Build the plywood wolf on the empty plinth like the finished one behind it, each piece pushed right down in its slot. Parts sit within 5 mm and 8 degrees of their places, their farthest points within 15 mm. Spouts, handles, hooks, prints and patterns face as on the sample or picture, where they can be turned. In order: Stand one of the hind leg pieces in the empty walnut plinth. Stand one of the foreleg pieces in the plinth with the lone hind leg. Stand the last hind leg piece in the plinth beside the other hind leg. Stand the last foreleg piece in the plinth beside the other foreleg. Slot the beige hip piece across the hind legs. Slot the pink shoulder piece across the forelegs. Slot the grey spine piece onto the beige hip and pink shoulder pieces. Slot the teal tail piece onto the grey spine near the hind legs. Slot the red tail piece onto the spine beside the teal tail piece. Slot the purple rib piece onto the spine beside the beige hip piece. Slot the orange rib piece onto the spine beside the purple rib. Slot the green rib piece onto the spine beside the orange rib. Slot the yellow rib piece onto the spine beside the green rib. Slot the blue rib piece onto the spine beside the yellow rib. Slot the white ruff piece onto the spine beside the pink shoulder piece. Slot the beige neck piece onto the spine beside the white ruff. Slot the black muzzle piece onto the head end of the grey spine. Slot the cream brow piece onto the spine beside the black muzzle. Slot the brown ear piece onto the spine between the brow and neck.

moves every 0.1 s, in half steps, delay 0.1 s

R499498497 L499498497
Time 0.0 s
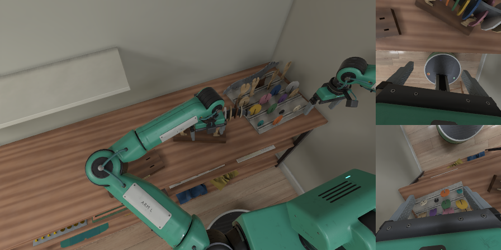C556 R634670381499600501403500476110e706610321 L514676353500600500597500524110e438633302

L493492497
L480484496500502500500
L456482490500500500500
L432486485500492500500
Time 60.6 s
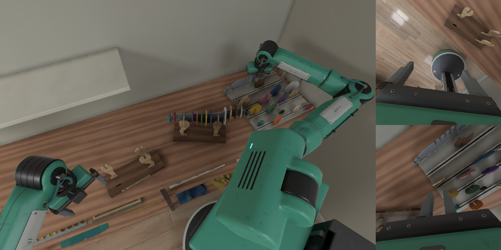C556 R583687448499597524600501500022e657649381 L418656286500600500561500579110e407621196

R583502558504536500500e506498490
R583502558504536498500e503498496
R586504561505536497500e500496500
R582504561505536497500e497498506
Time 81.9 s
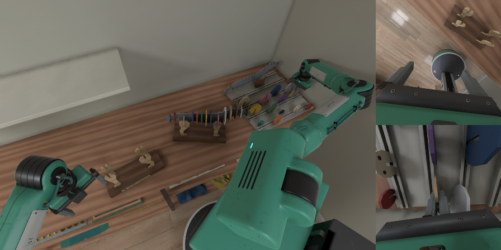C556 R660737467500600500444500583005e658647380 L418656286500600500561500579110e407621196

hold
R501478497
R498454496
R486430491500498500500e515490476
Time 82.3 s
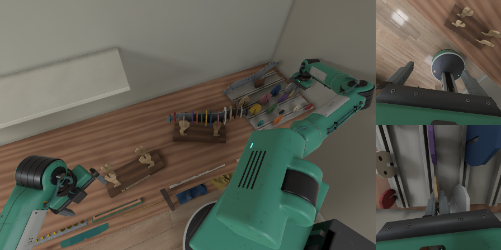C556 R660736467500600500444500583005e658647379 L418656286500600500561500579110e407621196

R472414485501494502500
R449412477501490502500
R431424469500488500500
R418438464500486500500
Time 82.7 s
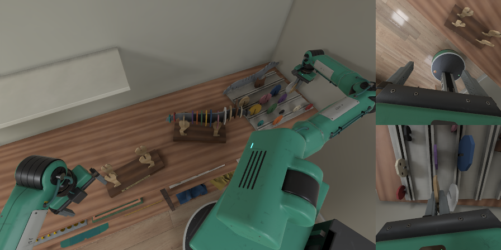C556 R654719464499600501440499580005e662643373 L418656286500600500561500579110e407621196

R409450460498484501500e509490482
R403462459498482501500e505494488
R405468458500482500500e503498494
R402470457500482500500
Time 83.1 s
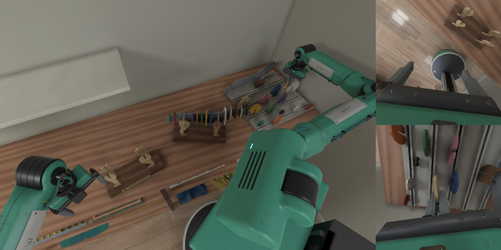C556 R634708456500600501431500573005e664639368 L418656286500600500561500579110e407621196

R401470458498480501500
R402472457498480501500
R401470458500482500500e491508518
R402470457500482500500
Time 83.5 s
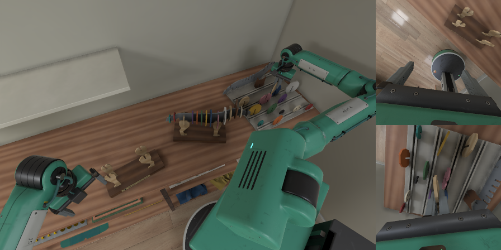C556 R613701447500600501421500562005e664638369 L418656286500600500561500579110e407621196

R403470459499480503500
R401470458498480501500
R403470459500480500500
R401470459500480500500e468518551
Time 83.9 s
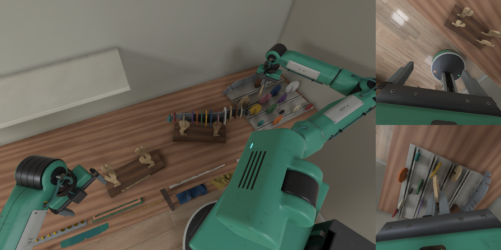C556 R592695438501600501413500550005e660639375 L418656286500600500561500579110e407621196

R401470458500480500500
R403470459500480500500
R402472457500480500500
R403474454498482501500
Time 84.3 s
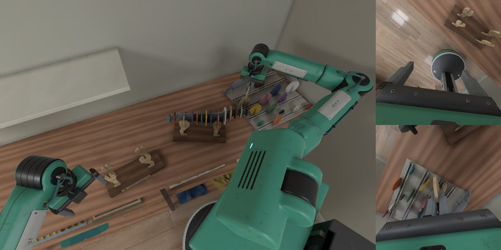C556 R570689430501600501407500536005e652643387 L418656286500600500561500579110e407621196

R403478454499482503500
R405480453501480502500
R404480451500480500500
R402482448500480500500
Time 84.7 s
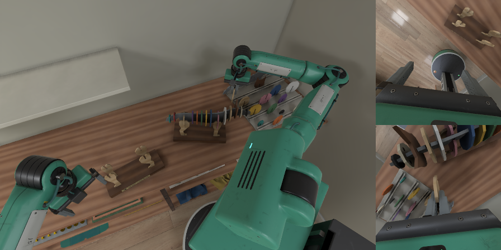C556 R549684420500600501403500522005e638646401 L418656286500600500561500579110e407621196

R404486447498480501500
R406486446498482501500e398514554
R406488443498482501500e392506548
R408492442500482500500e388510541
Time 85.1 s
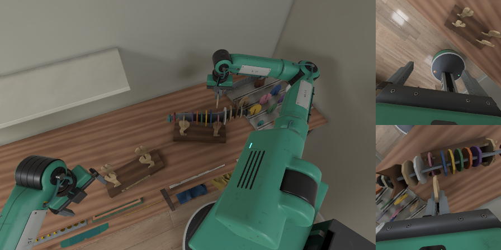C556 R527681409500600501400500508005e617650414 L418656286500600500561500579110e407621196

R408494442500482500500e385510534
R409496440498482501500
R408498438498480501500e385496518 Le499500503
R411502439498480501500e388486512
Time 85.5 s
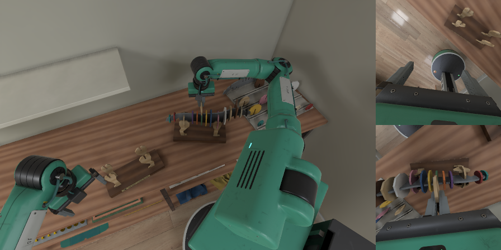C556 R507680397501600500400501494005e592652422 L418656286500600500561500579110e407621196

R411500439498482501500e392476505
R411500439498482501500e394472497 Le499496503
R411502439498482501500e391480490
R413506438498482501500e392498485
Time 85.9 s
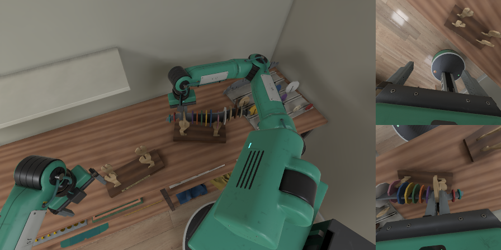C556 R487680383501600499402501480005e568647423 L418656286500600500561500579110e407620196

R413506438499482503500e390504477
R414510437501482502500e391502470
R414512437501482502500e398502466
R416514436501480502500e399506459
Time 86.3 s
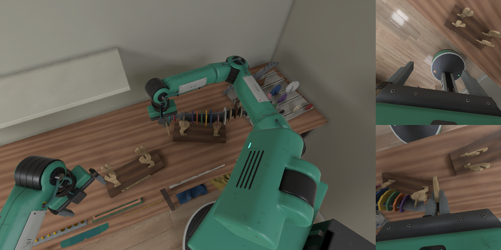C556 R467682370501600499406501467005e544646418 L418656285500600500561500579110e407620195

R418516435501480502500e406504455
R420520438501482502500
R428518445501484502500
R445518457499488503500
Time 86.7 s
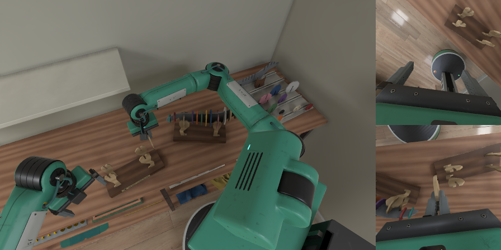C556 R448687356502600499412501453005e523647408 L417656285500600500561500579110e408621196

R464520471498492501500
R484524488
R498526496501498502500
R505516502
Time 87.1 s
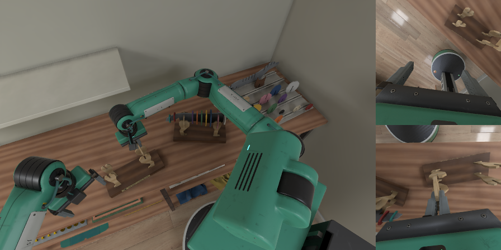C556 R439691349502600499415501448005e514649402 L417656285500600500561500579110e408621196

hold
hold
hold
hold
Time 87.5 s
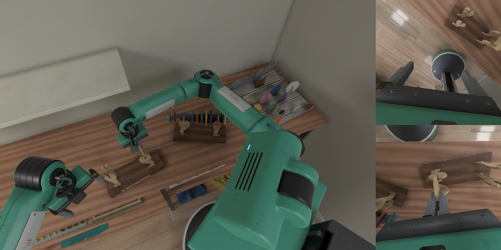C556 R439694349501600500415501447005e515650402 L418656285500600500561500579110e408621196

hold
R505498502
hold
R504498503
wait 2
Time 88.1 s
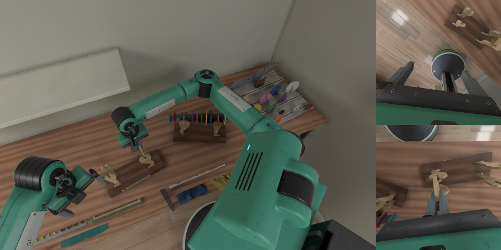C556 R439694349501600500415500447005e515650403 L418656285500600500561500579110e408621196

R503500501496500505500
R501500502492500511500
R501500502492500511500
R501502502494500510500
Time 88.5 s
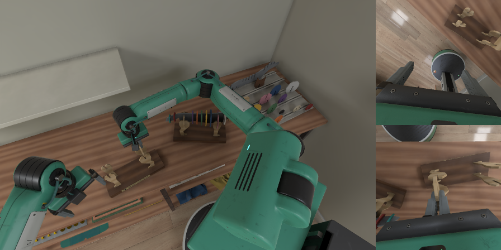C556 R439694350497600497415496447005e517651404 L417656285501600500561500579110e408621196

R502504499497500506500
R503504501
R503508501
R503514501
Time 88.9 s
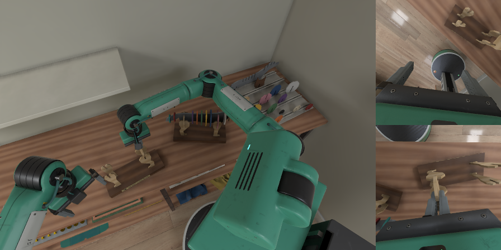C556 R439695350493600494415491448005e519653405 L418656285500600500561500579110e408621196

R503522501501500497500
R504528500503500496500
R504534498503500496500
R504534498503500494500
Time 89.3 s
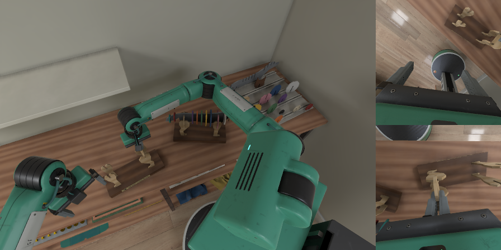C556 R439699350494600495415492448005e519655405 L418656285500600500561500579110e408621196

R503534501504500491500
R503538501504500491500
R504540500503500494500
R504538500
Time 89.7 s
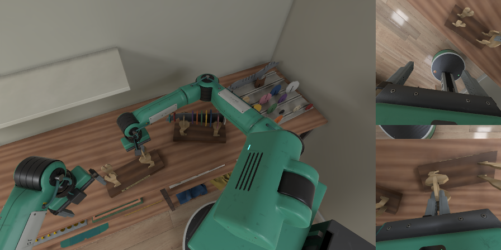C556 R439706350499600498415498448005e516657403 L417656285500600500561500579110e408621196

R506526499
hold
R504514500
hold
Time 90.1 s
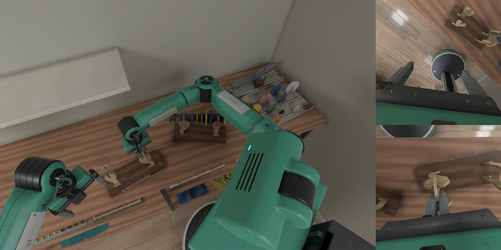C556 R439709350500600499415499448005e516659403 L418656285500600500561500579110e408621196

R504512500
R504508500
R504502500500500500510
R504502500500500500509
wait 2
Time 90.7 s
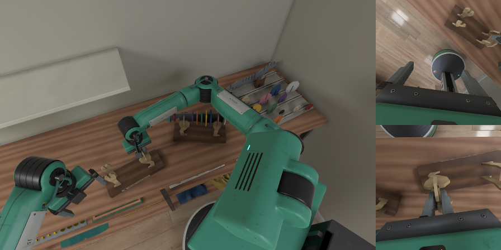C556 R439710350500600499415499448014e516659403 L417656285501600500561500579110e408621196

R504492500
R503476501
R503458501
R509436504500502500500
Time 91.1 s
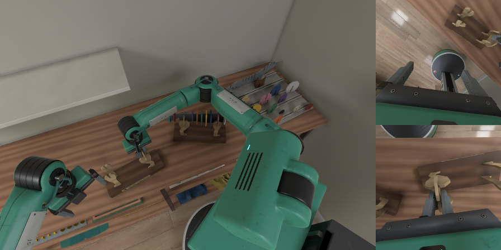C556 R439708350500600499415499448014e516658403 L418656285500600500561500579110e408621196

R519420510500504500508
R540422529498510501500
R565434545497516499500
R579454555496522497500
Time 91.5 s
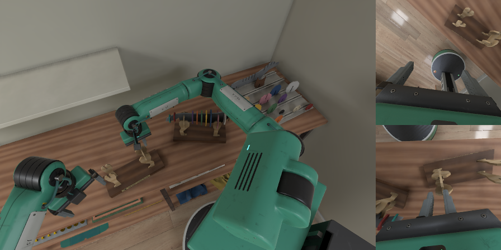C556 R443693352499600498413499451022e520651406 L417656285501600500561500579110e408621196

R586470559497522499500
R588482560499522498500
R591490560499524498500
R593494559499524498500
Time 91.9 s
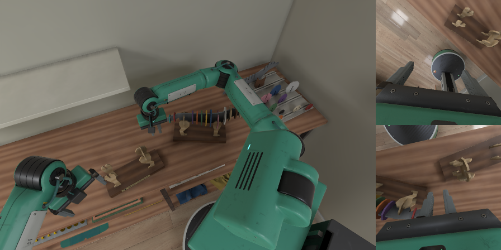C556 R461685365500600497406498465022e538648416 L418656285500600500561500579110e408621196

R592496558499522498500
R590498559499522498500
R590500559499522498500e610500514
R592502558499522498500e613496508
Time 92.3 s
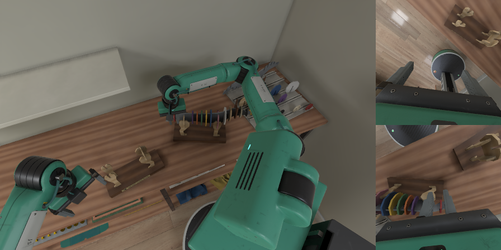C556 R480685378499600496402499482022e562650422 L418656285500600500561500579110e408621196

R594504557500522500500
R593506555502520499500
R593508555502520499500
R592510553502522499500
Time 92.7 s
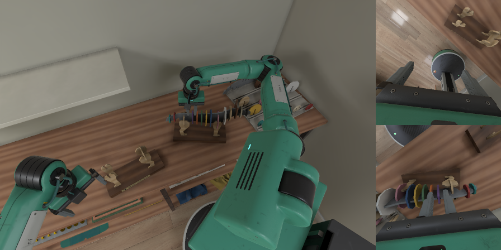C556 R500686391499600496400499499022e588650422 L418656285500600500561500579110e408621196

R593512552502524499500
R593514552502524499500
R592514553502524499500
R593516552504528498500
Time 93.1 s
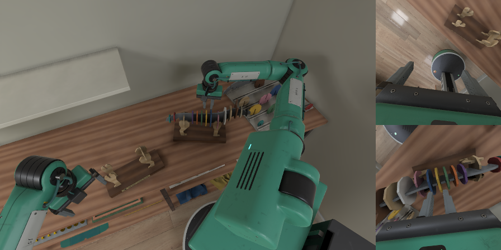C556 R520689403498600497401499516022e613650416 L418656286500600500561500579110e408621196

R592518551504530498500
R592520551504532498500
R592520551504532498500
R592522549503534496500
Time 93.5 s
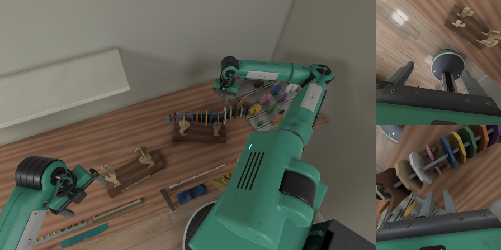C556 R541693415499600500407499538022e633649405 L418656286500600500561500579110e407621196

R593522548503534496500e561494449
R591524547504534498500e554498449
R593526548504534498500
R592526546502532499500
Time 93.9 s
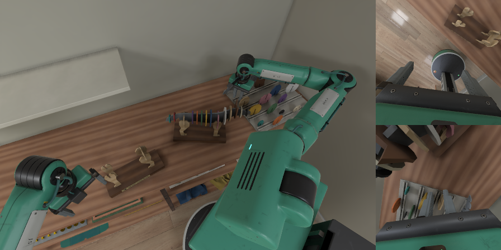C556 R561699426501600501420500560022e648647392 L418656286500600500561500579110e407621196

R591526547502530499500
R592528549502528499500
R590530545500526500500e525496466
R590530545500526500500e521498471
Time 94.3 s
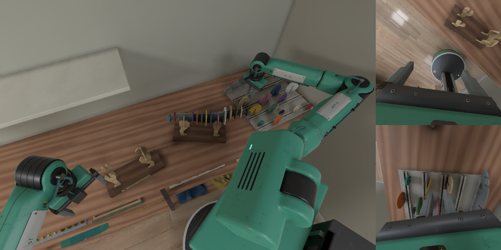C556 R581705437501600502436500577022e656645382 L418656286500600500561500579110e407621196

R588530546500524500500e514496479
R588532546500522500500e509498486
R582532543499520503500e508504489
R568530534499516503500
